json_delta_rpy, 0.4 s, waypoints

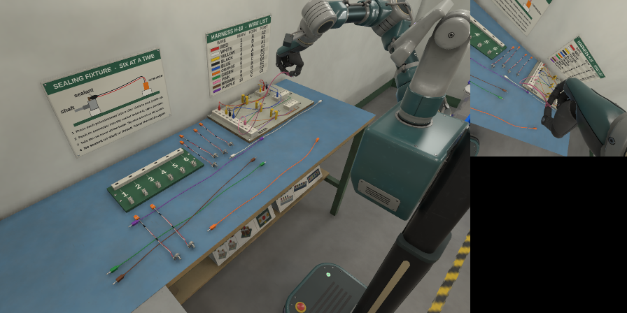R 448 -46 1190, -10 -17 -98, 99 -6 -9, 0, tips 19 37 106, 19 56 108, 6 45 63, -10 43 55, -22 42 50. Base. Camera -80 695 1608, 56 -52 -65, -69 -73 -1

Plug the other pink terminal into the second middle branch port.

{"arm": {"position": {"x": -23.3, "y": 87.5, "z": 53.2}, "rotation": {"roll": 8.5, "pitch": 1.9, "yaw": 1.0}, "thumb": {"thumb_x": 0.8, "thumb_y": 9.1, "thumb_z": -5.1}, "index": {"index_x": 1.3, "index_y": -9.0, "index_z": -4.9}, "middle": {"middle_x": 0.0, "middle_y": -0.2, "middle_z": 0.3}, "ring": {"ring_x": -0.3, "ring_y": 0.4, "ring_z": 0.4}, "little": {"little_x": 0.0, "little_y": 0.0, "little_z": 0.9}}}
